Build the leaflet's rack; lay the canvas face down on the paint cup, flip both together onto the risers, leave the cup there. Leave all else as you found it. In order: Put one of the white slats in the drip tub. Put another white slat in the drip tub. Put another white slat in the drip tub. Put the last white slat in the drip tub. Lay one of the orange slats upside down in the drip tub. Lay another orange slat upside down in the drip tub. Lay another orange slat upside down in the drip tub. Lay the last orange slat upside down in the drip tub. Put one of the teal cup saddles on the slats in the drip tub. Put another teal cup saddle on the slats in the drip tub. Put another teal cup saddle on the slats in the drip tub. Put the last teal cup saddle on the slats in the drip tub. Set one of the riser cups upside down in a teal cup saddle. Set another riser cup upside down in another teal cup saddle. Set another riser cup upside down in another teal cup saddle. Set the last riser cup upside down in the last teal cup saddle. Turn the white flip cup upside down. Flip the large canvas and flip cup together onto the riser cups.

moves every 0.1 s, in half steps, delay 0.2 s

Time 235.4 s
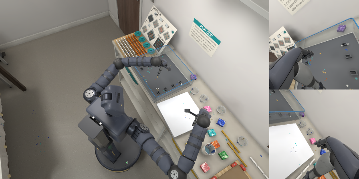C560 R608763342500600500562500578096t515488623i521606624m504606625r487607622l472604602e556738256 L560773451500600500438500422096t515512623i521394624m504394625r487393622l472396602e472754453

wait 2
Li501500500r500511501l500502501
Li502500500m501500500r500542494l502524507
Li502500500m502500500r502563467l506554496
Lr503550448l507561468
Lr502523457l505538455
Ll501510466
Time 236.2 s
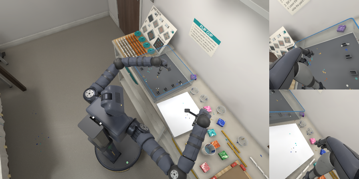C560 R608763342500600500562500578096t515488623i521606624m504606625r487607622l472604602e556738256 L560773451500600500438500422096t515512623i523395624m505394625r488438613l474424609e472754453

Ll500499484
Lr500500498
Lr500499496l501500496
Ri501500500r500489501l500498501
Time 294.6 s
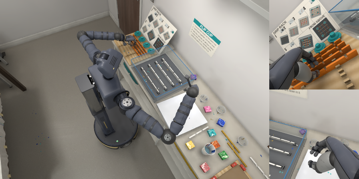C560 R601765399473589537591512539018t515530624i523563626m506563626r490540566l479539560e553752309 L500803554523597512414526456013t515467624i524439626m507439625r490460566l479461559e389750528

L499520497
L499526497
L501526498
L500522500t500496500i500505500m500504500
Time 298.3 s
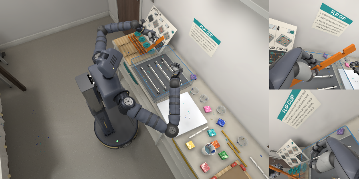C560 R578750448465516592591531529018t515530624i523563626m506563626r490540566l479539560e560760320 L549746501541548422417484447002t514462624i523446626m507445625r490457556l478458551e432748542

R496498507503502502500 L558498416459498494500
L558498416460498492500
L556498422462498493500e567510486
L549498429466500494500
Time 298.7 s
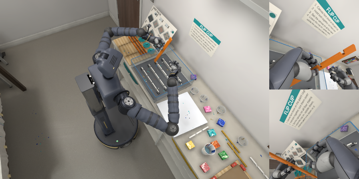C560 R576749451467510594590533528018t515530624i523563626m506563626r490540566l479539560e562763324 L562744482543519412416473453002t514462624i523446626m507445625r490457556l478458551e446751541

R500498500 L535498449475500494500
Re500492500 L521500468483498497500
L510500487491498499500
L502498497
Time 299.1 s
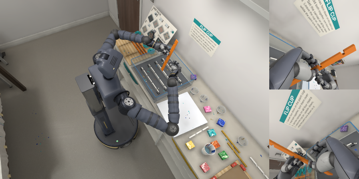C560 R576749451467510594590533528018t515530624i523563626m506563626r490540566l479539560e562763324 L572743468544497410415467460002t514462624i523446626m507445625r490457556l478458551e460755538

hold
hold
hold
hold
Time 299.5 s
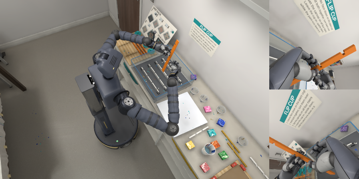C560 R576749451467510594590533528018t515530624i523563626m506563626r490540566l479539560e562762324 L573743467544495410415466460002t514462624i523446626m507445625r490457556l478458551e462755537

L497500501
hold
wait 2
R497502505503500499500
R494502513504498498500
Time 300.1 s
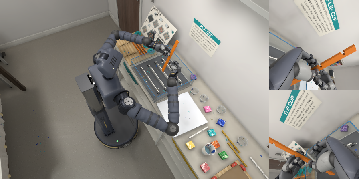C560 R576749451467510594590533528018t515530624i523563626m506563626r490540566l479539560e562762324 L573743467544495411415466460002t514462624i523446626m507445625r490457556l478458551e461755537

R492502525505498496500
R489504533504498493500 Lt503490497m499504499
R489504533
R491502527503500499500t500505500i500495500m500495500
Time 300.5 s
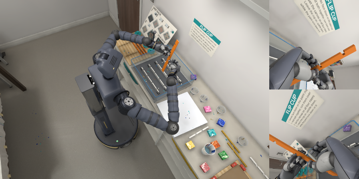C560 R575749455466508594591530530018t515530624i523563626m506563626r490540566l479539560e563764326 L573743467544495411415466460002t514462624i523446626m506445625r490457556l478458551e461756537

R493502519503500499500t500506500i500494500
R496502511i500493500m500494500
Rt500505500i500493500m500494500
Rt500504500i500493500m500494500
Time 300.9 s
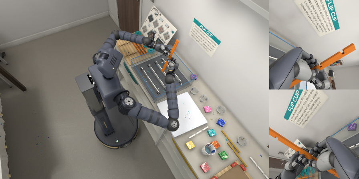C560 R573750461466507594591528531009t515535624i523558626m506559626r490540566l479539560e565767332 L573743467544495411415466460002t515462624i523446626m506445625r490457556l478458551e461756537

Ri500497499m500494500
Rt500504498i499496498m500499498
Rt500509496i499495497m500498497r500500498l500500498
Rt501514495i499495497m500497497r500500497
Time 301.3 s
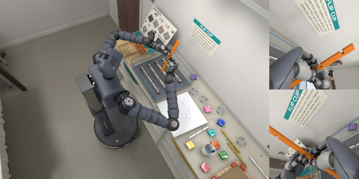C560 R573750461466507594591528531003t515536625i524554627m506553626r490540566l479539560e565767333 L573743467544495411415466460002t515462624i523446626m506445625r490457556l478458551e461755537

Ri499495498l501500497
Ri499495497r500500497
Ri499495497r500500497l501501497
Rt501512496i499495497
Ri498495497m500498499r500500497l500500498 Lt501492497i499504498m500502499
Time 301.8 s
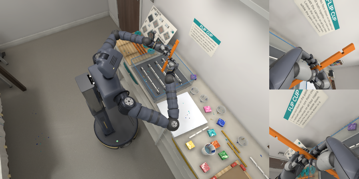C560 R573750461466507594591528531002t515536624i524553626m506553624r491540563l479539557e565767333 L573743467544495410415466460002t515462624i523446626m506445625r490457556l478458551e461755537

Ri498495497l500500498 Lt500497499i500501499m500501499
Rt501513496i499495497r499500497l500500498 L499500502t500501500i500499500m500499500
Lt500502500i500498500m500498500
L500500500t501503500i500496500m500496500
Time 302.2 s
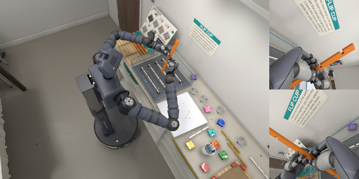C560 R573750461466507594591528531002t515536624i523553626m507553624r491540559l479540553e565767333 L573743467544495410415466460003t514463624i523446625m506445625r490457556l478458551e461755537

Ri499495497r500501499l500501499 Lt501503500i500495500m500495500
Lt501505499i500493500m500494500r500502504l500502504
Lr500501504l500501503
Rt502513496i498496498r500501499l500501499 Lt501503499r500502507l501502506
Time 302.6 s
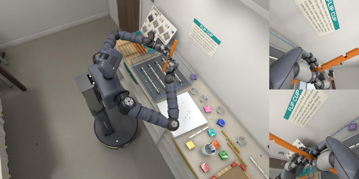C560 R573750461466507594591528531001t515536624i524552626m507554625r490540557l479540552e565767333 L573743468544495411415466460013t514469625i523441625m506440625r490457556l478458551e461756537

Lt501501500
Lr500500503l500500503
Rt504513496i499497498m499496499r500502499 Lt501499501r500500502l500500502
L499500502r500500502l500500502
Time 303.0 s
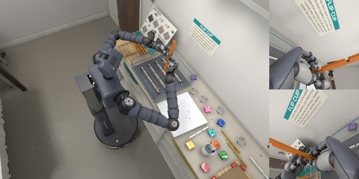C560 R573750461466507594591528531001t514536624i523551626m507554625r490541557l478541551e565767333 L573743468544495411415466460020t515472624i523437625m506437625r490460563l479461557e461756537

L495500509t500498500
L491502515t500496500i501502500m501502500r500500502
L482504526506500501500t500496499i500501500m500501500r500500501
L474508540515500502500t500492498i500503499m500503499r500500498l500500498
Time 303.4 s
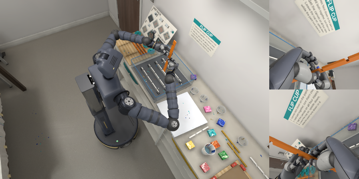C560 R573750461466507594591528531001t514536624i523551626m506554625r490543556l478542551e565767333 L572743469544495411415466460019t515471624i523437625m506437625r490459565l479461559e460755537

R498500503499496495500 L465512547526502504500t501489497i499505499m500505499l501500497
R497504510497490489500 L459516548534502506500m500504499r500500497
R492510516496480479500 L458518550540502508500t500504502i500498501m500498501r500500502l500500502
R489516522492472470500 L458520550543502507500i501497501r500500502l500500502
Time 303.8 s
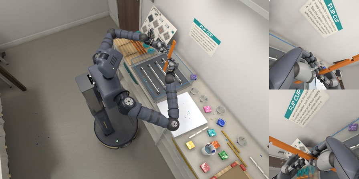C560 R573751461464509593591526533002t514536624i523551626m506554625r490543556l478542551e565767333 L566746478544509411416470456005t516461622i523441624m506442624r490460564l479461557e453754539

R489520526491468464500 L457522549543502507500t499507502m500497501
R489520531490466462500 L458522547544500508500r500500501l500500501e456478504
R488520532491464460500 L458522547544500508500e461480502
R486522531490464459500 L458522547543502507500e462482501
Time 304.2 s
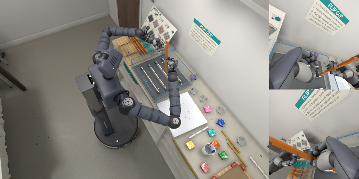C560 R570755466449524582586508551002t514536624i523551626m506554625r490543556l478542551e567762335 L556752489542539418417481448013t515467624i524439625m506439625r490460565l479461559e443751541

R484522530490464459500 L458522547541502509500e465488500
R483518532491462460500 L456522546543502510500
R483522532491462460500 L456522546544502508500
R483522532490464459500 L459524545543502507500
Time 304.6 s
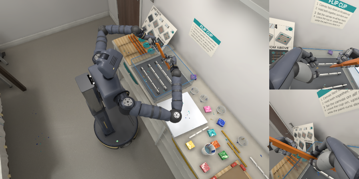C560 R566761473439547564567488573002t514536624i523551626m506554625r490543556l478542551e569761345 L546758500538566435417493445013t515467624i524439625m506439625r490460566l479461560e434747542

R483522532490464459500t505513496i500497498 L459524545543500507500
R480520533491464460500 L457524544544500508500
R480522533491464460500 L457526544543502510500
R480522533491464460500 L458526542541502509500
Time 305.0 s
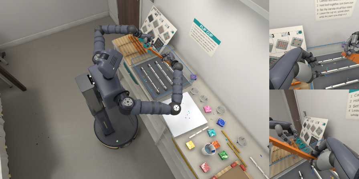C560 R563766479441569542539478590002t515536624i523551626m506554625r490543556l478542551e571763359 L537764511533586461417507445013t515467624i524439625m506439625r490460566l479461560e426747541

R480522533490464459500e494476564 L457526544543500507500
R479522532490464459500e491472565 L457528544543500507500
R479522532491464460500e489472566 L458530547538502507500
R480522530491464460500e485474563 L457536551533502508500
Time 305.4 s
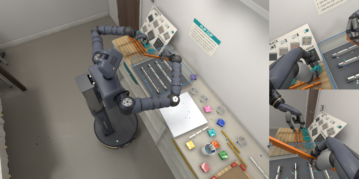C560 R559772486457587522505478597002t515536625i524551626m506554625r490543556l478542551e570759374 L527771522527596491415519450013t515467624i524439625m506439625r490460566l479461560e419747540

R480524530491464460500e482476561 L459544560522500506500
R477524531490466462500e480474560 L462550568511500502500
R480532525491470464500 L461556572504500500500
R485538521494474471500 L460558574
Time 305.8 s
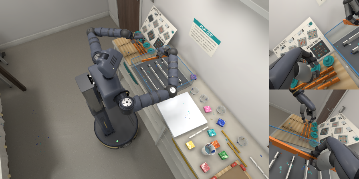C560 R555778492481598507472488595002t515536625i524551626m506554625r490543556l478542551e567754388 L518780536523597511414525456013t515467624i524439625m506439625r490460566l479461560e408749538

R490550513497482482500 L465558570
R494562506498492492500 L469558563
R499564502499498497500 L478554545
R500560500 L485548528
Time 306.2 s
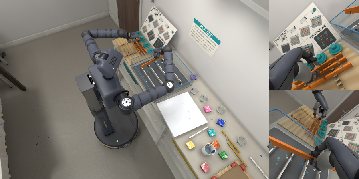C560 R553788496499600500455499589002t515536625i524551626m506554625r490543556l478542551e563753397 L509793552523597512414526456013t515467624i524439625m506439625r490460566l479461560e397752533

R501544498500500500500e500518496 L493536512
R501526498 L498524503
R500510500 L500510500
hold
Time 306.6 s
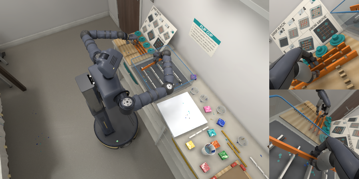C560 R553799496500600500455500589002t515536625i524551626m506554625r490543556l478542551e563759397 L506802557523597512414526456013t515467624i524439625m506439625r490460566l479461560e395752532

hold
Rt505514495i499497498
hold
hold
R501498498 L501498498
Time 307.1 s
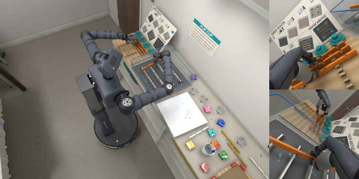C560 R553800496500600500455500589001t515536624i524551626m506554625r490543556l478542551e563760397 L506803557523597512414526456013t515467624i524439625m506439625r490460566l479461560e395752532

hold
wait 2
R500502500500502500500 L500506500
R498504499501506498500 L500512500
R498508499501508498500 L500520500
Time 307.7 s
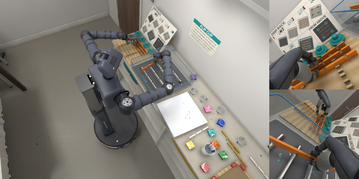C560 R553800496500600500455500589001t515536624i524551626m506554625r490543556l478542551e563760397 L506803557523597512414526456013t515467624i524439625m506439625r490460566l479461560e395752532

R498508499500510500500 L499526497
R497510501500512500500 L499526497
R497510501501510498500 L500522500t500496500i500504500m500503500
R498510499501508498500 L500516500t500495500m500504500
